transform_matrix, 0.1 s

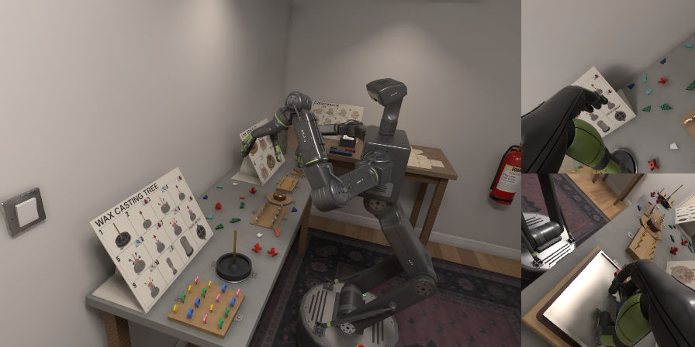R 414 -409 26, 1 1 -100, -18 98 1, 17, tips 17 24 107, 17 68 108, 6 45 62, -10 43 56, -22 42 51. L 428 389 360, 1 0 -100, -100 -1 -1, 96, tips 15 12 123, 21 -106 124, 4 -106 125, -13 -107 122, -28 -104 102. Base. Camera 125 1364 736, 27 -88 -40, -94 -33 7
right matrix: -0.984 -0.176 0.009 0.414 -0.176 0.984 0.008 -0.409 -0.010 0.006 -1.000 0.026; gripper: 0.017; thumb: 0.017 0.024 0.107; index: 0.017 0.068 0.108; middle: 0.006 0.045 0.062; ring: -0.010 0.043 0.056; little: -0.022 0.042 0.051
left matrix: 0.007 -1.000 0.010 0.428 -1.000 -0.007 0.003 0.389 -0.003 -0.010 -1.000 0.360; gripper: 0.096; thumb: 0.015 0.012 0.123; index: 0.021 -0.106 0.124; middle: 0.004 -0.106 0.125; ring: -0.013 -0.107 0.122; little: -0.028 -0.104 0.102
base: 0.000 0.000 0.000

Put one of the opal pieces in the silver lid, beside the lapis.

right matrix: -0.984 -0.176 0.010 0.417 -0.175 0.984 0.007 -0.410 -0.011 0.006 -1.000 0.027; gripper: 0.002; thumb: 0.016 0.029 0.105; index: 0.018 0.060 0.105; ring: -0.010 0.044 0.055
left matrix: 0.007 -1.000 0.010 0.428 -1.000 -0.007 0.002 0.389 -0.002 -0.010 -1.000 0.360
